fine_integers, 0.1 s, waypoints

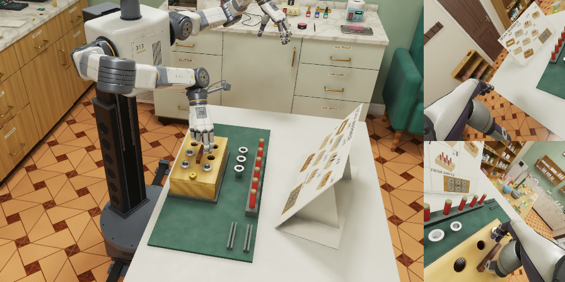R 493 -110 997, 1 0 -100, 76 -64 1, 46, tips 15 16 124, 23 78 125, 6 77 125, -10 41 62, -22 40 56. L 403 425 1193, 0 0 -100, -100 0 0, 96, tips 15 12 123, 21 -106 124, 4 -106 125, -13 -107 122, -28 -104 102. Base. Camera 1189 -981 1810, -50 64 -58, 78 62 2
49265,-10965,99706,28458,13233,91,4639,1484,1617,12411,2330,7768,12504,626,7744,12512,-977,4093,6240,-2167,4005,5631,40298,42469,119307,-22206,22215,6,9600,1502,1196,12309,2112,-10564,12424,402,-10617,12530,-1257,-10691,12154,-2815,-10436,10223,0,0,0

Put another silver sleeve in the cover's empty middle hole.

51642,-9516,99423,27921,14429,60,4685,1497,1555,12416,2355,7832,12505,622,7807,12509,-984,4085,6300,-2132,4005,5679,40280,42465,119284,-22208,22219,1,9600,1501,1196,12309,2112,-10564,12425,402,-10617,12531,-1257,-10691,12154,-2816,-10435,10223,-18,31,10
